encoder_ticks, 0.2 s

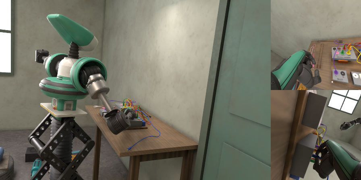R joints 15 45 -42 110 69 -13 -103, 493 -63 80, 91 19 -36, -18 98 7, 0, tips 14 38 104, 18 58 108, 6 46 62, -10 43 56, -22 42 51. L joints 53 105 -46 126 86 -49 51, 425 355 274, 8 -29 -95, -97 -25 0, 10, tips 17 -29 106, 18 -65 108, 7 -43 74, -10 -40 66, -21 -39 60. Torso joints 309. Base. Camera -547 -1259 545, 64 75 -16, 76 -64 9
2215,2558,1573,3303,2834,1900,871,0,14,38,104,18,58,108,6,46,62,-10,43,56,-22,42,51,2646,3246,1527,3481,3027,1485,2625,10,17,-29,106,18,-65,108,7,-43,74,-10,-40,66,-21,-39,60,309,0,0,2048

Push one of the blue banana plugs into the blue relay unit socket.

2233,2561,1547,3276,2868,1911,843,0,21,59,90,25,35,91,6,45,62,-10,44,55,-22,42,51,2644,3232,1534,3473,3022,1474,2626,10,17,-29,107,17,-65,108,6,-43,74,-10,-40,66,-21,-39,59,308,0,0,2048
